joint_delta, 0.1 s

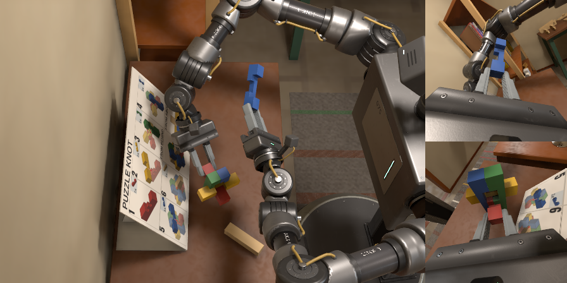R joints 104 28 -119 88 -26 44 -121, 551 -68 958, -24 70 -67, 93 36 5, 27. L joints 106 19 -124 124 36 -16 -145, 433 -119 1138, 12 -99 6, -61 -12 -78, 27. Torso joints 673. Base. Camera 657 687 2440, -8 -49 -87, -99 14 1

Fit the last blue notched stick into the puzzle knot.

R518482489466488556482473 L515536488462522621455473 B500500500
